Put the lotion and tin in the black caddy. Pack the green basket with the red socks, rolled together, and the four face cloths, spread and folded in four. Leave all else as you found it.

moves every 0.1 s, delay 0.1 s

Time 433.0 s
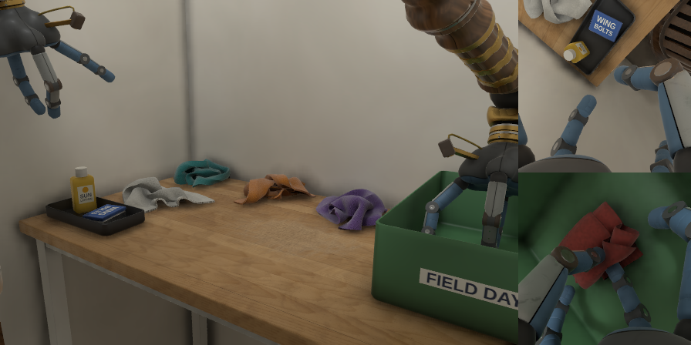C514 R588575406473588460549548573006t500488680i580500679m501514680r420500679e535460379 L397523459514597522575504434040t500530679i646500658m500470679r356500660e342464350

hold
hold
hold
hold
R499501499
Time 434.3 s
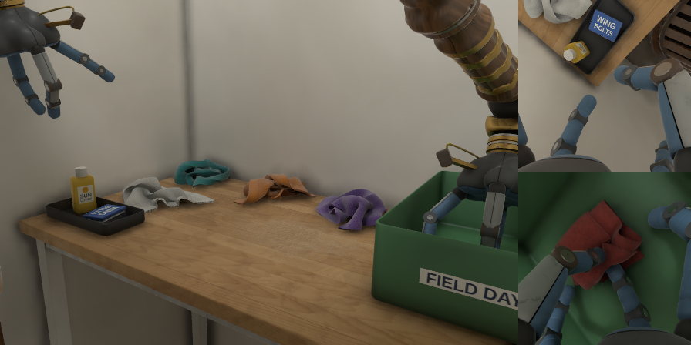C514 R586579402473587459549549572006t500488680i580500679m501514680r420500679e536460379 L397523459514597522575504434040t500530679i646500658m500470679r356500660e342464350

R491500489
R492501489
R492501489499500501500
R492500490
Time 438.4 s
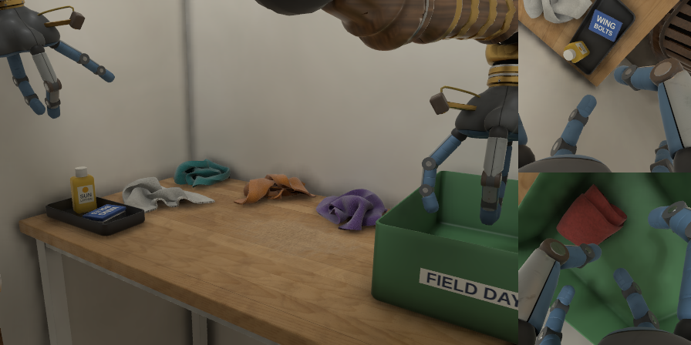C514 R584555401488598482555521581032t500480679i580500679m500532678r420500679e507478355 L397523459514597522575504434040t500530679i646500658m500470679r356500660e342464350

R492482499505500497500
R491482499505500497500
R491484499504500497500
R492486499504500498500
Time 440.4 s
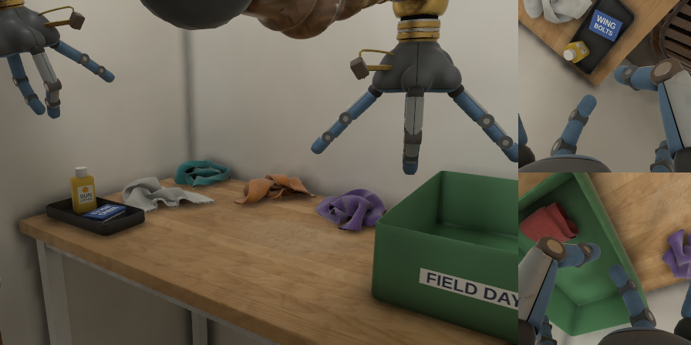C514 R557540418502600499528501596025t500478678i646500657m500523678r354500657e487482343 L397523459514597522575504434040t500530679i646500658m500470679r356500660e342464350

R470497521503488499500
R471497521502488499500
R471497522502488499500
R472498522502487499500
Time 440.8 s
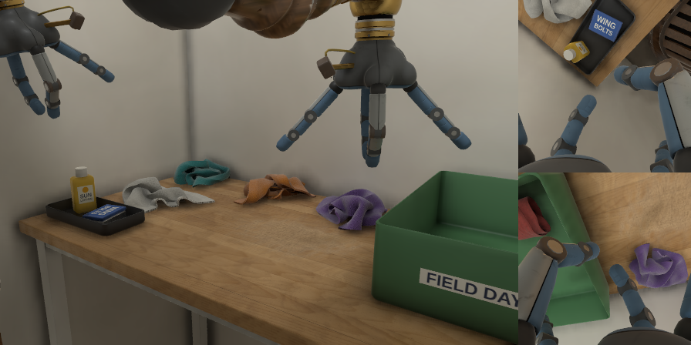C514 R545539427503600502512497599026t500477679i645500658m500523679r355500658e483482341 L397523459514597522575504434040t500530679i646500658m500470679r356500660e342464350

R472499522502487499500
R472500523502487500500
R472501523501487500500
R472501523501487499500
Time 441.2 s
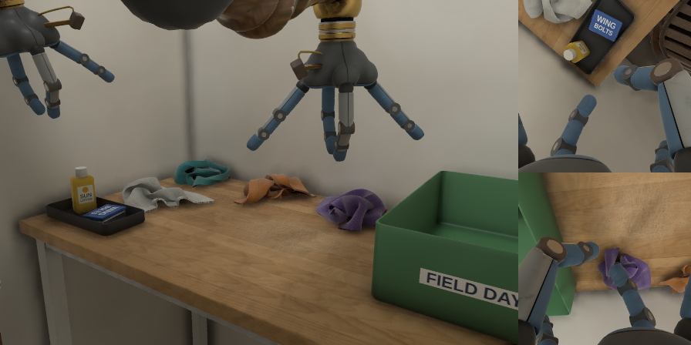C514 R531539439504600505489495599026t500477679i645500658m500523679r355500658e483482342 L397523459514597522575504434040t500530679i646500658m500470679r356500660e342464350

R473502523501486499500
R473503523500486500500
R474504523500486500500
R474504524500486500500
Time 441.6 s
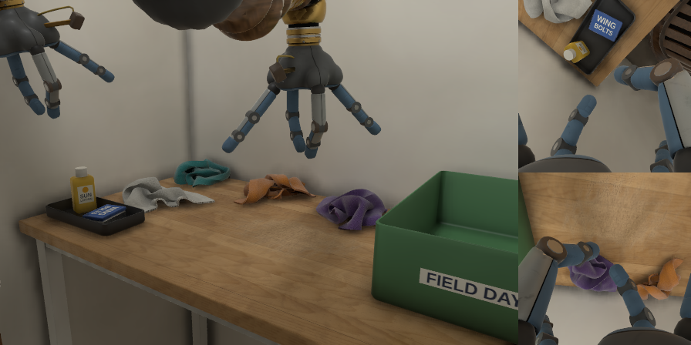C514 R519540450504600506468496595026t500477679i645500658m500523679r355500658e484482346 L397523459514597522575504434040t500530679i646500658m500470679r356500660e342464350

R473504524499486500500
R474504524499485500500
R474505523500485500500
R473504523500486500500
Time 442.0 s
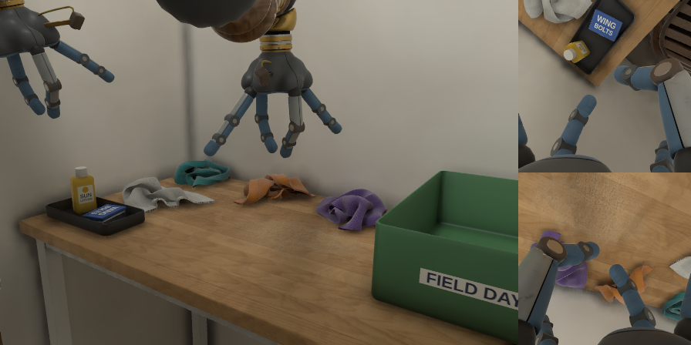C514 R507543461504600505447498585026t500477679i645500658m500523679r355500658e487481354 L397523459514597522575504434040t500530679i646500658m500470679r356500660e342464350

R473504524500486500500
R474504524500486500500
R474505523500486500500
R474505523500486500500
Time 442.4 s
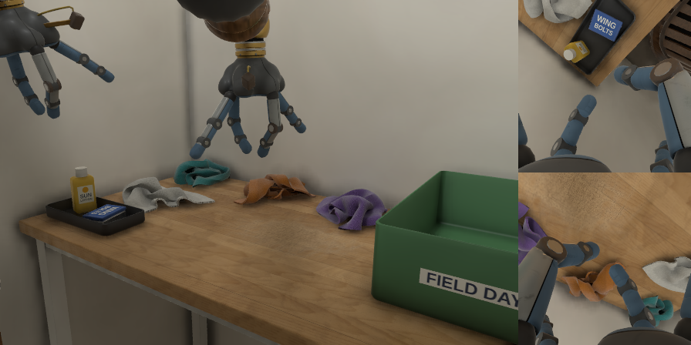C514 R495545472503600505430499571026t500477679i645500658m500523679r355500658e490479364 L397523459514597522575504434040t500530679i646500658m500470679r356500660e342464350

R475506523500486500500
R476508524500486500500
R476509523499487501500
R478510523499488501500
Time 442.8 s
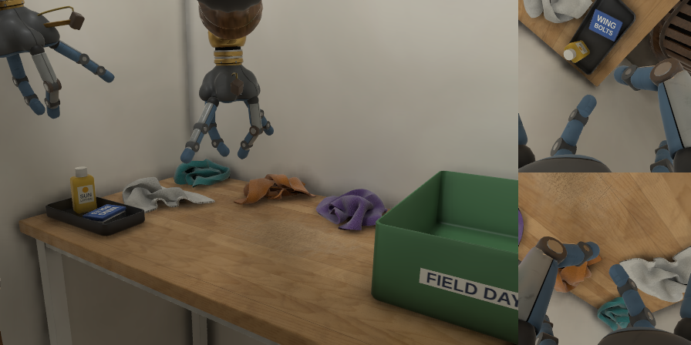C514 R484549483503600503416501554026t500477679i645500658m500523679r355500658e491475376 L397523459514597522575504434040t500530679i646500658m500470679r356500660e342464350

R478512523500488501500
R478514523500488501500
R480515522499488501500
R481516522499488501500
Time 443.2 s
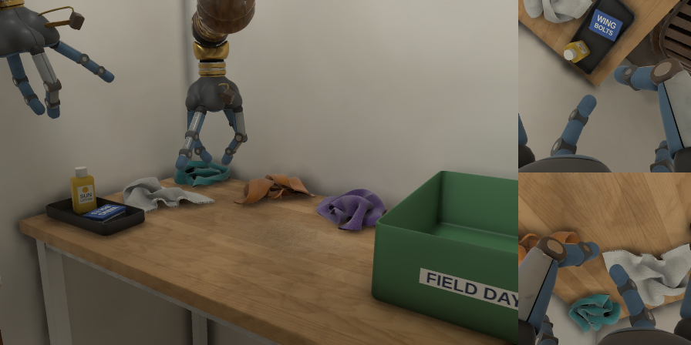C514 R475554493502600502408501539026t500477679i645500658m500523679r355500658e491469390 L397523459514597522575504434040t500530679i646500658m500470679r356500660e342464350

R482516521500490501500
R484514518500491501500
R488511513500493501500
R492507509500496501500
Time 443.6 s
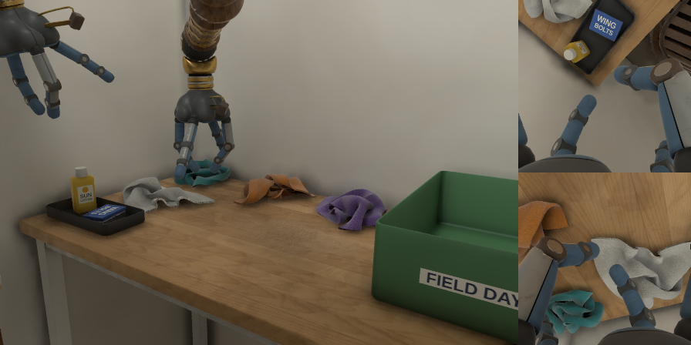C514 R467562503501600499403502523026t500477679i645500658m500523679r355500658e486459406 L397523459514597522575504434040t500530679i646500658m500470679r356500660e342464350

R496503503501498501500
hold
hold
hold
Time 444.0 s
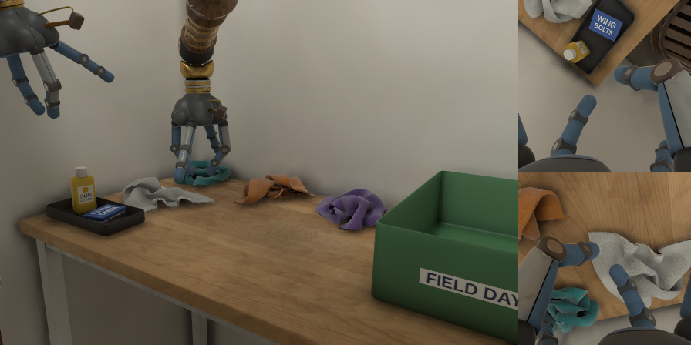C514 R464564505501600500402501519026t500477679i645500658m500523679r355500658e484455410 L397523459514597522575504434040t500530679i646500658m500470679r356500660e342464350

hold
hold
R501499499
hold
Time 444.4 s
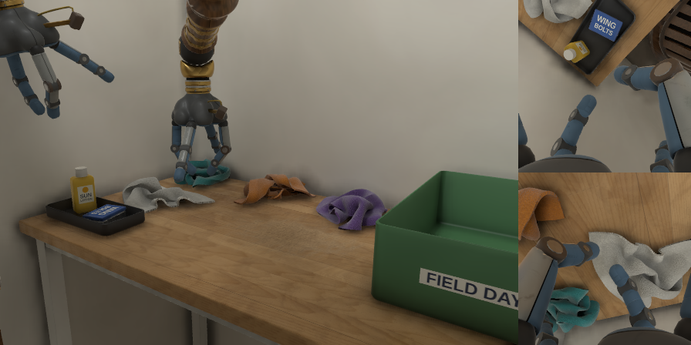C514 R464564505501600500402501519026t500477679i645500658m500523679r355500658e484456410 L397523459514597522575504434040t500530679i646500658m500470679r356500660e342464350

hold
hold
R500502498 L501502498
R500508499e501505504 L500508499e499508501
R500516499e501514504 L500516499e499517501
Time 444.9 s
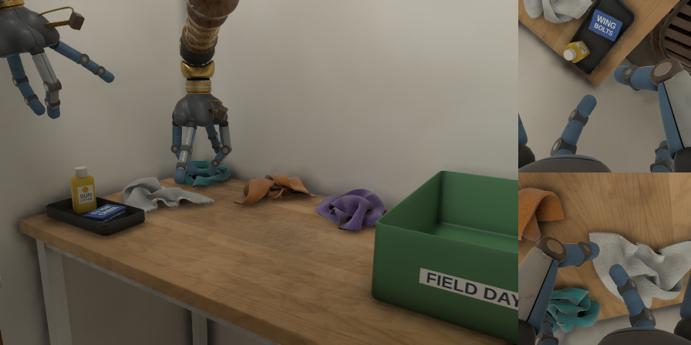C514 R464565505501600500402501519026t500477679i645500658m500523679r355500658e484455411 L397524459514597522575504434040t500530679i646500658m500470679r356500660e342464350

R501521498e500518503 L500521499e500521501
R500520499e498517503 L501522499e500520500
R500517499e499517502 L501519498e500519500
R500511499e502518499 L500511498e500518501
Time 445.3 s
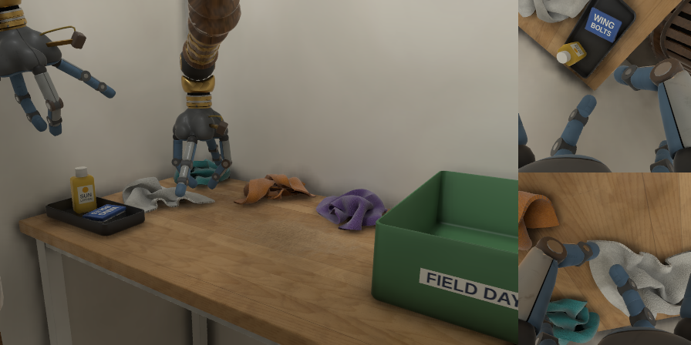C514 R464574505501600500402501519026t500477679i645500658m500523679r355500658e484463411 L397533459514597522575504434040t500530679i646500658m500470679r356500660e342472350

Re501510500
R501499498
hold
hold
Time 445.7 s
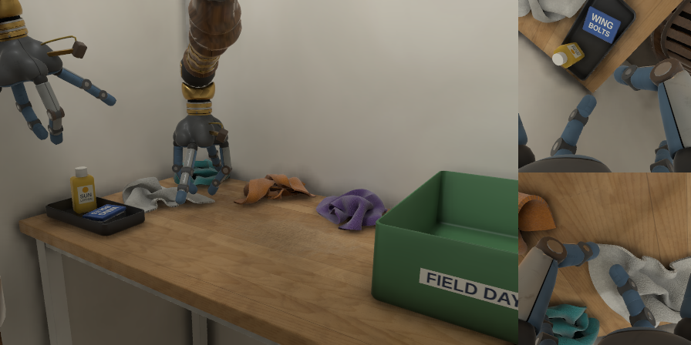C514 R464577505501600500402501519026t500477679i645500658m500523679r355500658e485468410 L397535459514597522575504434040t500530679i646500658m500470679r356500660e342476350

hold
R499500500t500496499m500504500
R498501501501500500500t500495499m500505500
R497502502502499500500t500496500
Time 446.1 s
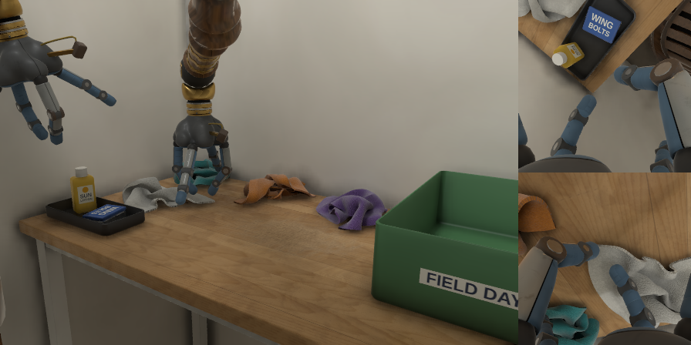C514 R464577506501600500402501519027t500476679i645500658m500523679r355500658e484467411 L397535459514597522575504434040t500530679i646500658m500470679r356500660e342476350

R496503502503499500500
R496505503503499500500
R497506502
R498506502502500500500
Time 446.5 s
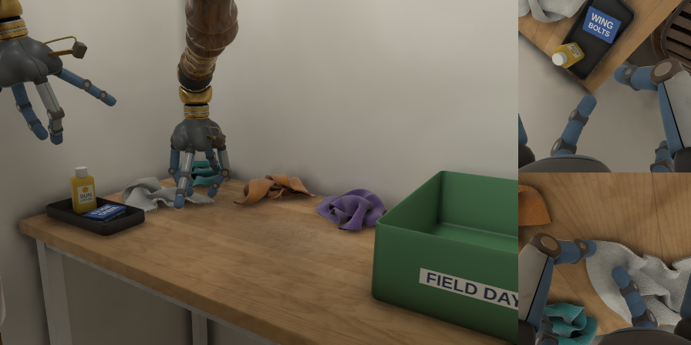C514 R463579507501600503402500518036t500472679i645500658m500527679r355500658e483467412 L397535459514597522575504434040t500530679i646500658m500470679r356500660e342476350

R499506500
R500505499
R500503499
hold
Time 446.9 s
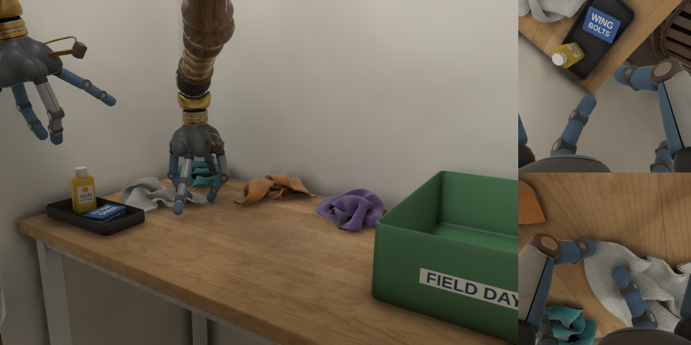C514 R462582508501600504402500518036t500472679i645500658m500527679r355500658e481465414 L397536459514597522575504434040t500530679i646500658m500470679r356500660e342476350

hold
R501501498
Rm500501501
Rt500503500m500499501
R500501498t500505500m500496501
R499501498t500505500m500495500
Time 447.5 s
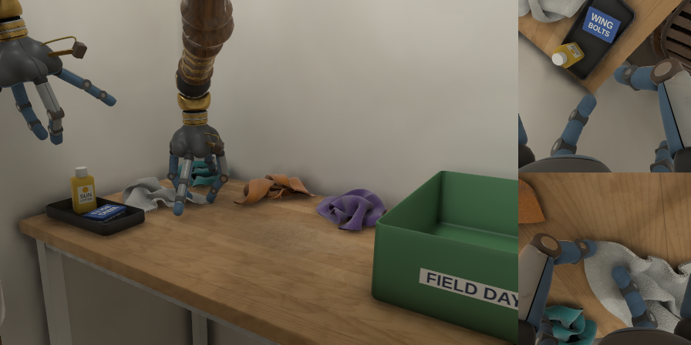C514 R462582508501600505402500518035t500473679i645500658m500527679r355500658e481465414 L397535459514597522575504434040t500530679i646500658m500470679r356500660e342476350

R499501498t500505500m500495500
R499501498t500505500m500495500
R499501498t500505500m500496500
R499501498t500505500m500495500
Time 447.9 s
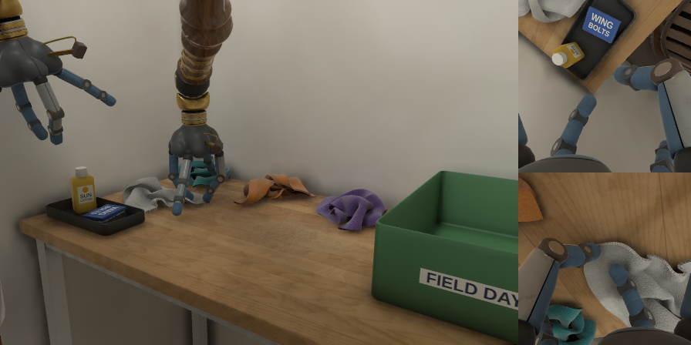C514 R461582509501600505402500518021t500480679i645500658m500521679r355500658e480464414 L397536459514597522575504434040t500530679i646500658m500470679r356500660e342476350

R499501498t500505500m500496500
R499500498t500505500m500496500
R499500498t500504500m500496500
R498501498t500504500m500496500
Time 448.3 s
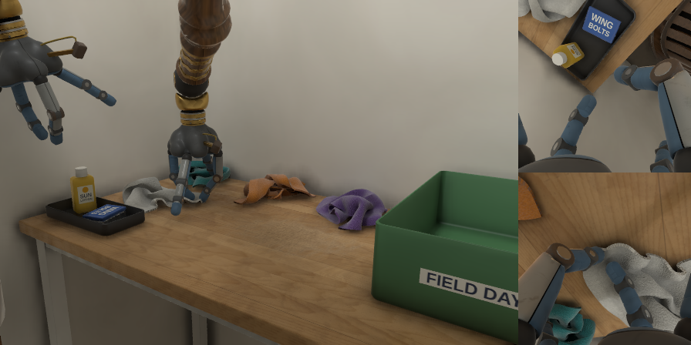C514 R460582509501600505402500518009t500487679i645500658m500515678r355500658e480464415 L397536459514597522575504434040t500530679i646500658m500470679r356500660e342476350

Rt500504500m500496500
R499500498t500504500m500496500
Rt500504500m500496500
Rt500505500m500496500
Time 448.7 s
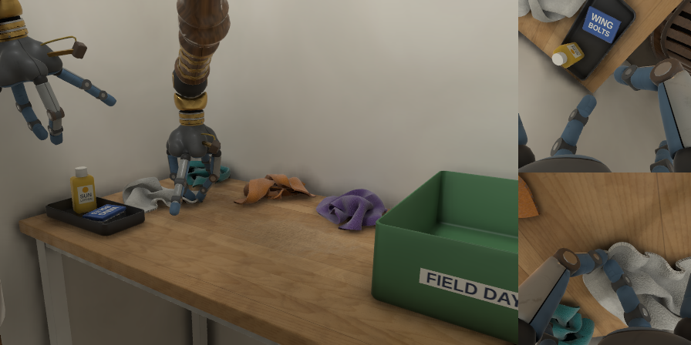C514 R460582509501600505402500518000t500491679i645500658m500511678r355500658e479464415 L397535459514597522575504434040t500530679i646500658m500470679r356500660e342476350

Rt500505501m500495501
Rt500505501m500494502
Rm499493500
Rt500513493i499500500m499485490r501500500
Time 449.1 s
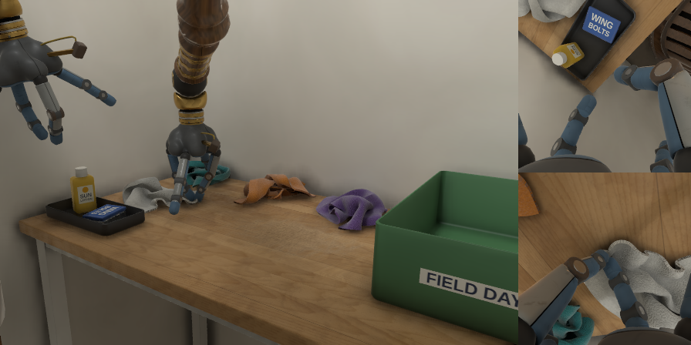C514 R459582509501600505402500518000t500494681i645500658m501509681r355500658e479464415 L397535459514597522575504434040t500530679i646500658m500470679r356500660e342476350

Rt500524486i496500503m499472481r504500503
Rt500532480i493500506m499462471r507500506
Rt500530481i493500505m499461472r507500505
R501503496t500530482i494500504r506500504
